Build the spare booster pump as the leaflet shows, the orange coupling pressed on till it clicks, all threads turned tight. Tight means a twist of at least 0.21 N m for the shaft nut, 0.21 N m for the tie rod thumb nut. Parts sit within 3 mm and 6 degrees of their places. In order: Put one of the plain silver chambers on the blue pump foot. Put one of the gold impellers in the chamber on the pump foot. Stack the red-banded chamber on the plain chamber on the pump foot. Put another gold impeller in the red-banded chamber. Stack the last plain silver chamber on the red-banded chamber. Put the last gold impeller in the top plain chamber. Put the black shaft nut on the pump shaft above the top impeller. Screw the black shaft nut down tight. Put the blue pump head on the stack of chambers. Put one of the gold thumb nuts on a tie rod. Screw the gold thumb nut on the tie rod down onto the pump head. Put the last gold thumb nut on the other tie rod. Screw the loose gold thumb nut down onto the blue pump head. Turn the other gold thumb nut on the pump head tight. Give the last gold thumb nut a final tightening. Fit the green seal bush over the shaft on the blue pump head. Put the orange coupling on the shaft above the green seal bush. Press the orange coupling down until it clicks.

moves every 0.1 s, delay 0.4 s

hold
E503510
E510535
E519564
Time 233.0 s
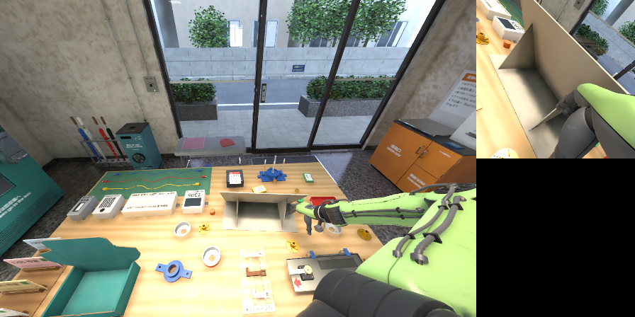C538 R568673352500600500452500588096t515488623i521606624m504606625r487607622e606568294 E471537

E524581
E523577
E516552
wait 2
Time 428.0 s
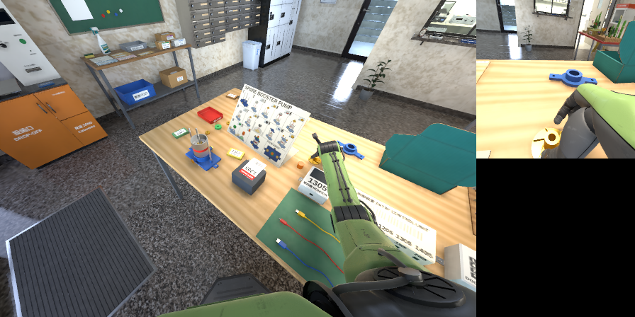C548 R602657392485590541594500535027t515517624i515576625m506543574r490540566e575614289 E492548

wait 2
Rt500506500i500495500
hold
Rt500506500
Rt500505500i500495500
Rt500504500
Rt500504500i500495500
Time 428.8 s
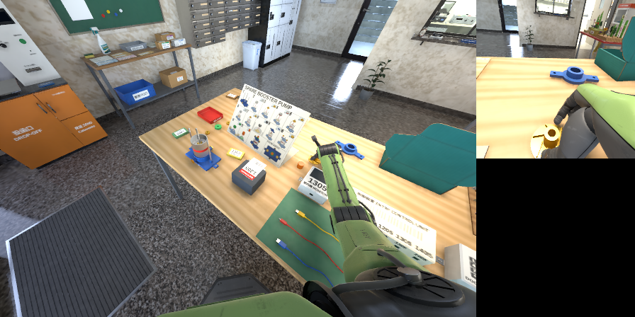C548 R602658392484590541593500536024t515520625i515574625m506543574r490540566e575614289 E492548

Rt500505500i500495500
Rt500505500i500495500
Rt500505500i500495500
Rt500501500i500499500
Rt501508497i501491497m500500499r500500499
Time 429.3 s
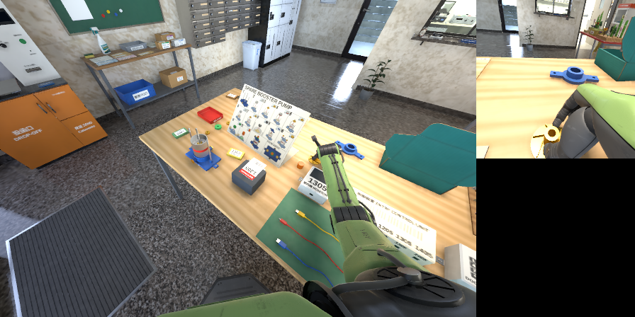C548 R602658392484590541593500536013t515527625i515567625m506543574r490540566e575614289 E492548

Rt501516494i502484494m500500497r500500497
Rt502522492i503479492
Rt502521493i503481493m500500497r500500497
Rm500500497r500500497
Rt501514496i502487496m500500497r500500497
Rt501509498i501492498m500500497r500500497
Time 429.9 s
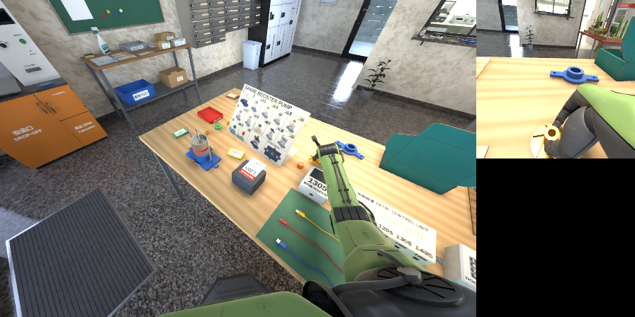C548 R602658392484590541593500536008t515531624i515563625m506543572r490540564e575614289 E492548

Rm500500497r500500497
Rt501509498m500500497
R499493500m500500497r500501498
R499481500500502500500
R500467500500504500500t502510497i502490497m500501498r500501498
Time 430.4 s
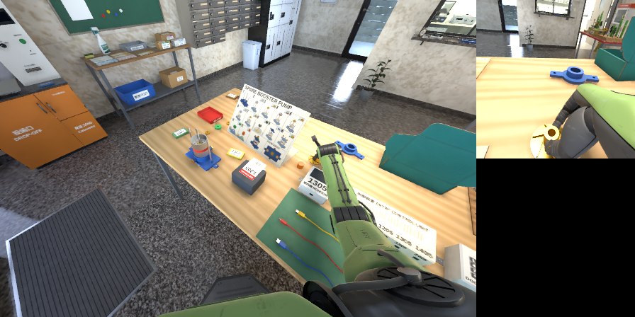C548 R602658392484590541593500536008t515530624i515564625m506544567r490540559e575614289 E492548

R500453500500505500500m500501498r500501499
R499446500500505500500t502512496i502488496
R499445500500505500500t502514496i502486496r500502499
R499445500500504500500t501517495i502484495
R499444500500503500500t502519494i503483494
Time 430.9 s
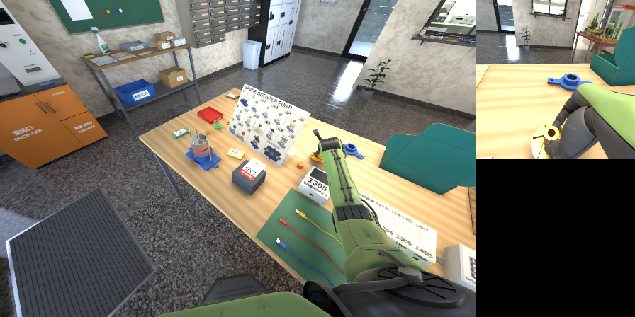C548 R602645392487590542595500531009t515530624i516564625m506545564r490542557e577612290 E492548

R499444500500502500500t502520493i503480493
R499444500
R495446500500499500500
R488447500500496500500
R476454501500493500500
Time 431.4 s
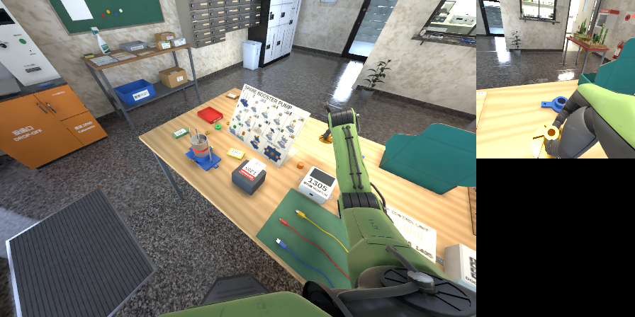C548 R601615392490590543597500524008t514531624i516563625m507545563r490544556e579603297 E492548

R463465501500489500500
R453475502500487500500
R449481503500486500500
R447484503500485500500
R446486503500484500500
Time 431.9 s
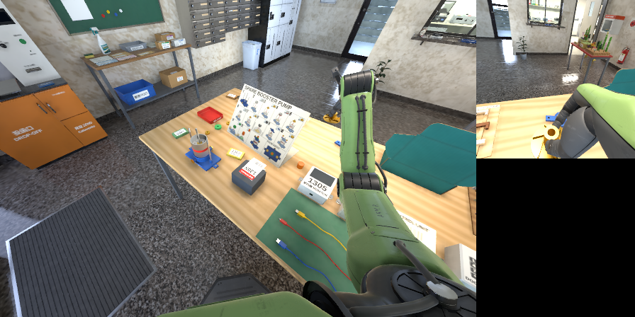C548 R591589392485590542594500534007t514532624i515563625m507545563r490544556e575594306 E492548

R446486503500484500500
R446486503500484500500
R446488503500484500500
R445490503500484500500
R445492503500484500500
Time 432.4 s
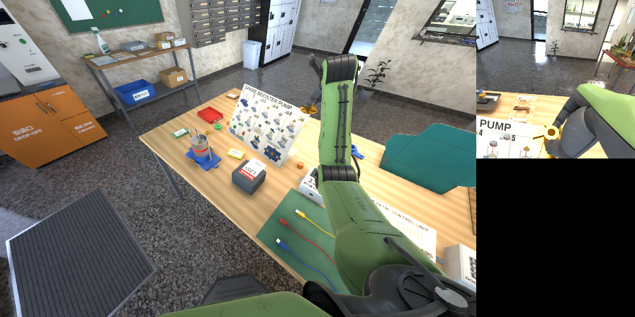C548 R563581393474590536581500559007t514532624i515563625m507545563r490544556e560594313 E492548

R445495503500484500500
R444498503500484500500
R444500503500484501500
R444503503500485501500
R445507502500485500500
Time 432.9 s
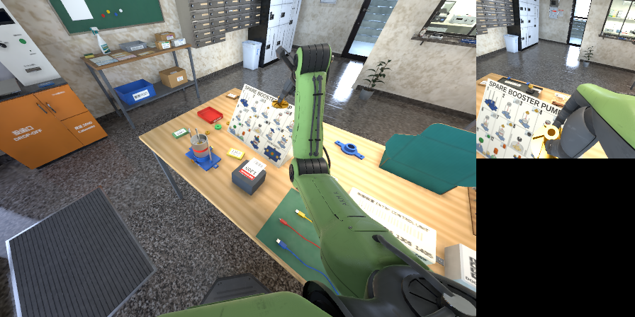C548 R533576394465590526559500581007t514532624i515563625m507545563r490544556e542592317 E492548

R445509502500485500500
R446511503500486501500
R446513503500487501500
R447515502500487500500
R447516502501488500500
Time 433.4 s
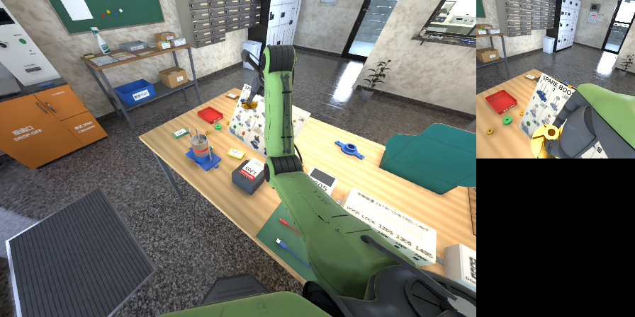C548 R503579395459590514533500594007t514532624i515563625m507545563r490544556e524591316 E492548

R447516502501489501500
R448516501500489501500
R448516501500490500500
R451520502500491500500
R457525502501493500500
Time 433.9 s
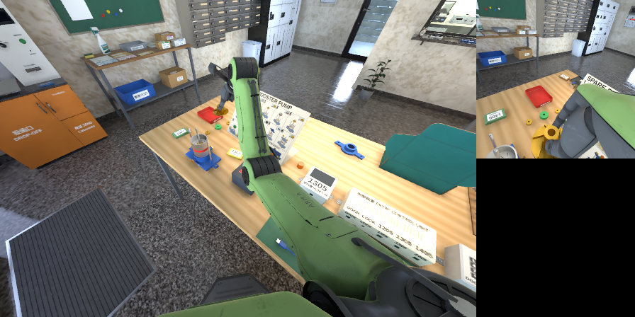C548 R474588397456590504510500600007t514532624i515563625m507545563r490544556e510588313 E492548

R471528501501495501500
R487526500
R497519500
R501509500500500500500
hold
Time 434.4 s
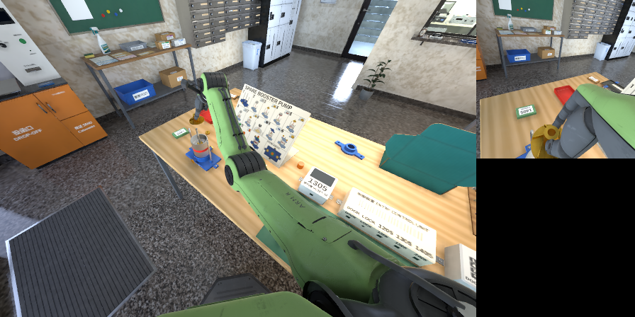C548 R450600397457590497494500600007t514532624i515563625m507545563r490544556e501584311 E492548

Rt504519494
hold
hold
hold
R501499500
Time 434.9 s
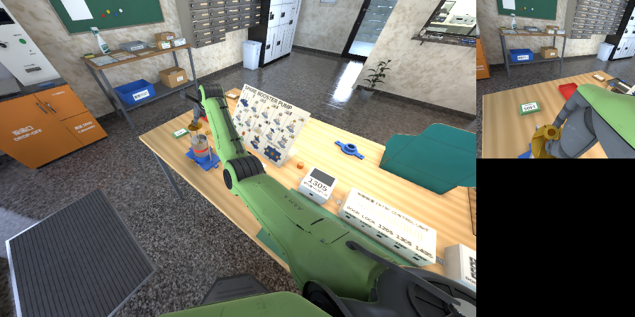C548 R449605397456590497493500600007t514532624i515563625m507545563r490544556e500586310 E492548

hold
hold
hold
R501501500500501501500
R502503500501502503500
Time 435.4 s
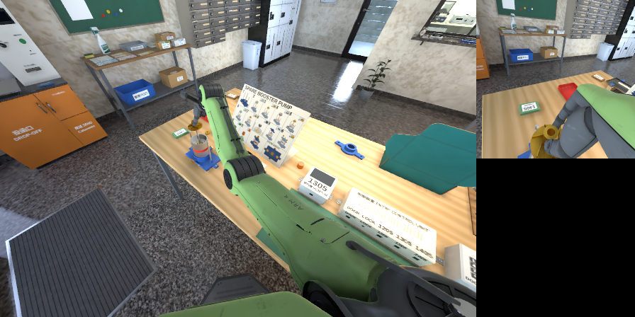C548 R449605397456590497493500600007t516531624i515563625m507545563r490544556e501586310 E492548

R502505500501503503500
R502508500501502503500t501519493
R501512500
R500517499
R500522500
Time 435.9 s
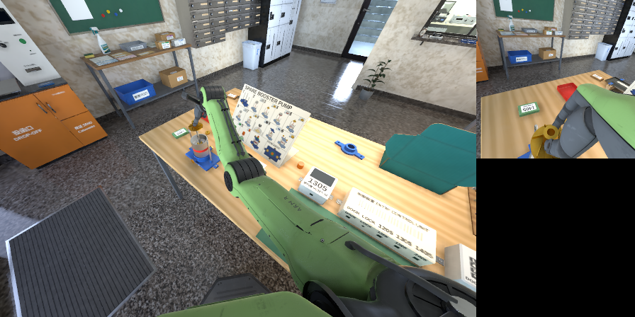C548 R449607397454589499496499600007t516531624i515563625m507545563r490544556e501589309 E492548

R500528500
R500530500500501500500
R500528500
R500523499
R500516499
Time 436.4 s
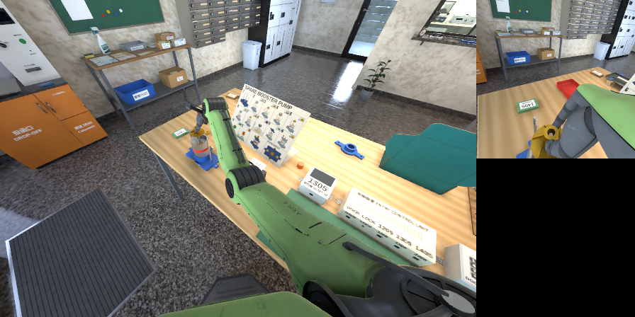C548 R450618398453588500497498600007t514531624i515563625m507545563r490544556e502594307 E492548

R500512500
R501508500
R501504500
hold
hold
